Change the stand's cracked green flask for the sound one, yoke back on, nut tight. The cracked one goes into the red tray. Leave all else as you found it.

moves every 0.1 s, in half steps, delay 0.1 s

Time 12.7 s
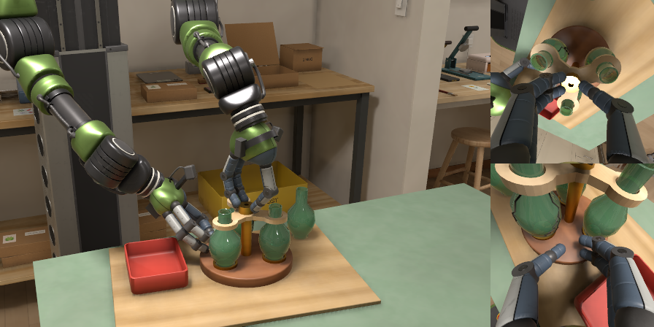C521 R482629488572561467478475406020t500481646i512518647m488518646e383545538 L500607484492599507577511437018t500518644i512483646m488483646e468537573

Rt500491502 L500502504500378500500
L498502504500364498500
L498502504500358498500
L498502504500358498500
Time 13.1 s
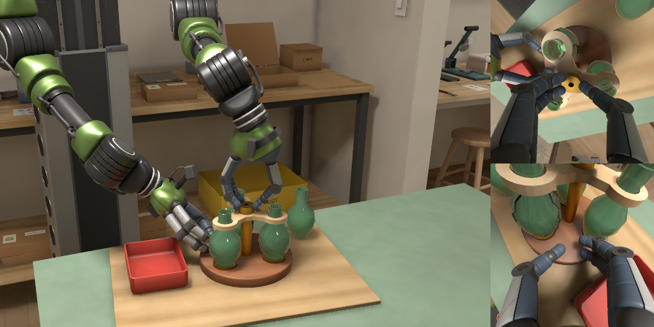C521 R482629488572561467478475406020t500481645i512518647m488518646e383545538 L500607484488599500599512498018t500518644i512483646m488483646e468532565

L498500504502356498500
L498500504502356498500
L496502504504356498500
L496502504504356498500
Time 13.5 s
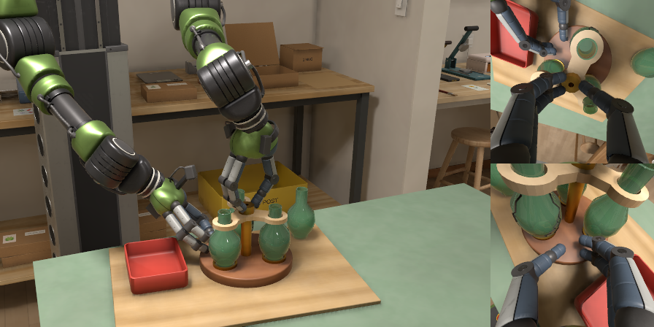C521 R482629488572561467478475406020t500481645i512518647m488518646e383544538 L500607484491599492577512563018t500518644i512483646m488483646e470526558

L496500504504358500500
Rt500490503 L496500504502358500500
L496500502502358500500
L496502502502356500500
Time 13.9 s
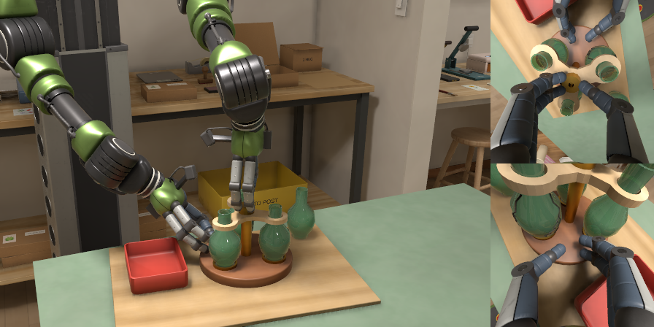C521 R482629488572561467478475406020t500481645i512518647m488518646e383544538 L500607484499599489509511599018t500518644i512483645m488483646e475517550

L496502500502356502500
L498502500502356502500i500516495m500516494
L498502500500356502500
L498502500500356502500
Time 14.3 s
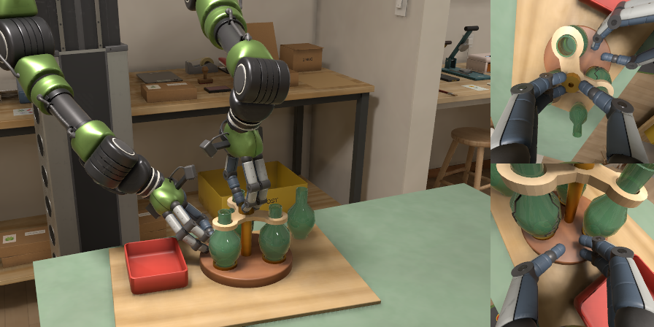C521 R482629488572561467478475406020t500481646i512518647m488518646e383544538 L499606484508599492435511575018t500518644i512483646m488483646e479516551

L498502500500356502500
Rt500491502 L500502500500356504500
L500502500500356504500
L502502500500356502500
